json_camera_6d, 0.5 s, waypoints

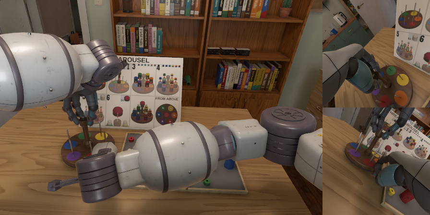R -172 206 673, -7 68 73, -8 -73 68, 0, tips 44 96 117, 40 137 150, 8 50 80. L -256 39 709, -3 86 50, 91 23 -34, 21, tips 22 -37 153, 34 -77 154, 9 -79 154. Camera 530, 3 -86 -50
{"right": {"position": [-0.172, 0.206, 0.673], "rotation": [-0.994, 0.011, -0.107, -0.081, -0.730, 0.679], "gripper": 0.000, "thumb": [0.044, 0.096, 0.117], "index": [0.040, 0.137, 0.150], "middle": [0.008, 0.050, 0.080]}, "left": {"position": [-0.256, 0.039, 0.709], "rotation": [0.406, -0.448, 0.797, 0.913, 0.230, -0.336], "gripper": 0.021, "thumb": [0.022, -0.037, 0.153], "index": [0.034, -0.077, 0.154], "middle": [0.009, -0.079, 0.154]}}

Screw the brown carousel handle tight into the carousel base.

{"right": {"position": [-0.172, 0.210, 0.676], "rotation": [-0.995, 0.017, -0.101, -0.083, -0.712, 0.697], "gripper": 0.000, "thumb": [0.044, 0.096, 0.117], "index": [0.040, 0.129, 0.152], "middle": [0.008, 0.049, 0.080]}, "left": {"position": [-0.258, 0.040, 0.710], "rotation": [0.985, -0.066, 0.162, 0.173, 0.505, -0.846], "gripper": 0.006, "thumb": [0.022, -0.053, 0.148], "index": [0.032, -0.072, 0.152], "middle": [0.009, -0.072, 0.152]}}
